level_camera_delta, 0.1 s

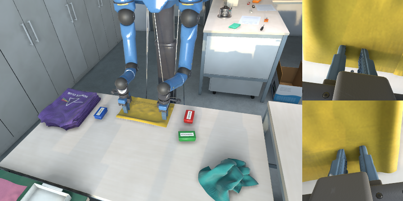R -243 899 1026, 0 100 0, -32 0 -95, 24. L 18 898 939, 0 100 0, 32 0 95, 25. Base. Camera 1713, -5 63 78, 100 8 0

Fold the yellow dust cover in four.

R503503512501500500500 L504502512501500500500 B500500500
